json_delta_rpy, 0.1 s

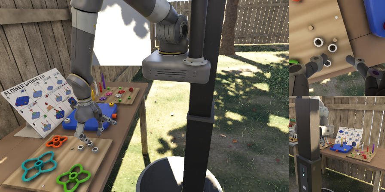R 364 310 54, 0 0 -100, -25 -97 0, 45, tips 0 -35 175, 30 124 157, 0 33 178, -30 122 159. Base. Camera -104 833 559, 32 -84 -43, -94 -33 -5

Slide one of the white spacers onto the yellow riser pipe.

{"arm": {"position": {"x": 6.0, "y": 2.9, "z": 0.0}, "rotation": {"roll": 0.3, "pitch": 0.3, "yaw": 5.3}}}
